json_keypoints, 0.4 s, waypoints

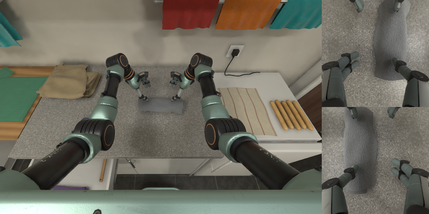R 637 -65 214, 5 45 -89, 100 0 6, 74, tips 0 -47 145, 12 45 147, -12 45 147. L 637 78 214, 6 -46 -89, -100 0 -7, 74, tips 0 46 146, 12 -45 147, -12 -46 146. Base. Head 0 56. Camera 130 0 829, 55 0 -83, 0 -100 0
{"right": {"points": [630.6, -119.7, 320.4, 590.0, -65.5, 210.6, 684.2, -65.2, 216.5], "thumb": [0.0, -46.5, 145.2], "index": [11.5, 44.9, 146.9], "middle": [-11.5, 45.0, 146.7]}, "left": {"points": [629.5, 132.3, 320.8, 589.7, 77.7, 211.0, 683.9, 77.8, 217.4], "thumb": [0.0, 46.2, 145.8], "index": [11.5, -45.2, 146.8], "middle": [-11.5, -45.5, 146.4]}, "base": [0.0, 0.0, 0.000], "head": [0.000, 0.980]}

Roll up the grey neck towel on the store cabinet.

{"right": {"points": [629.4, -119.9, 320.2, 599.5, -65.7, 211.4, 671.1, -65.5, 215.4], "thumb": [0.0, -34.1, 145.6], "index": [11.5, 33.2, 146.9], "middle": [-11.5, 33.0, 146.7]}, "left": {"points": [628.9, 132.0, 320.8, 598.7, 77.4, 211.8, 672.4, 77.5, 216.4], "thumb": [0.0, 36.0, 145.8], "index": [11.5, -33.5, 146.9], "middle": [-11.5, -33.2, 146.9]}, "base": [-0.2, 0.0, 0.000]}
